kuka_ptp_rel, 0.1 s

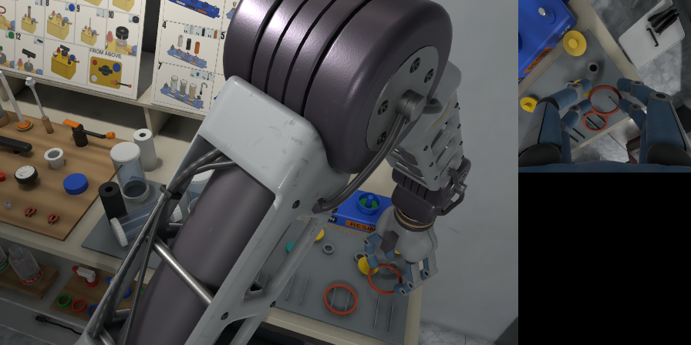R joints 28 36 107 -1 34 100, 775 -262 66, 4 -3 -100, -60 -80 0, 36, tips 18 -26 147, 18 26 146, -18 29 148, -18 -29 148. Torso joints 392. Camera 287 -162 748, 66 21 -72, 32 -95 2

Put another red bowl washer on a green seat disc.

PTP_REL {A1 -1.53, A2 1.11, A3 -3.42, A4 -0.25, A5 2.34, A6 3.03}
GRIP(35.9)
SET_ring({ring_x 0.0, ring_y 1.2, ring_z -1.3})
